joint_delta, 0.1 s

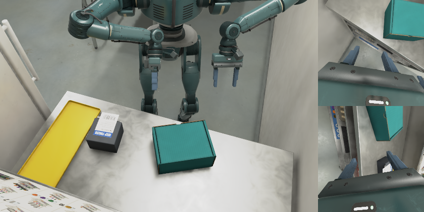R joints 103 28 -115 135 -137 87 28, 415 -88 135, 70 -3 -71, 71 -3 70, 88. L joints 125 50 -123 127 -105 65 79, 458 195 192, 49 -1 -87, -1 -100 0, 66. Torso joints 444. Base. Camera 1168 -76 1005, -60 0 -80, 2 100 -1

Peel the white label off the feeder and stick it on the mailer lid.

R511508509474512484473494 B500500500
